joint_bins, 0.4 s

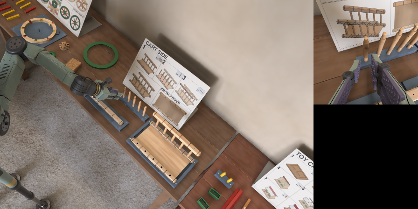R joints -34 99 79 126 120 75 -71, 715 -271 84, 65 -33 -68, -45 -89 0, 22. Torso joints 542. Base. Camera 128 -698 1213, 50 17 -85, 56 -81 17

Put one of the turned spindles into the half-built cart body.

140 122 140 106 139 119 134 47 128 128 128 128
